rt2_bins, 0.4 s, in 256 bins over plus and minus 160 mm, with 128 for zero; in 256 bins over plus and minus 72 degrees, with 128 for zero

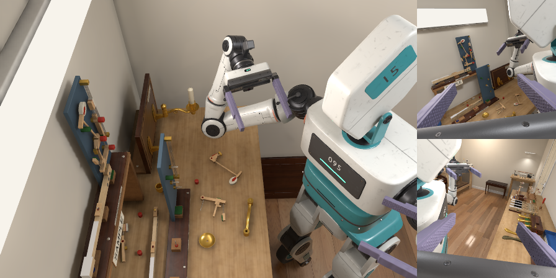R 255 -181 462, 25 92 -29, 96 -27 -2, 128. L 246 212 466, 36 -93 -7, -93 -36 -5, 128. Base. Camera 739 386 1275, -30 -57 -77, -84 53 -6

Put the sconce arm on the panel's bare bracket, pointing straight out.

0 128 128 128 128 128 128 0 128 128 128 128 128 128 0 153 125 104
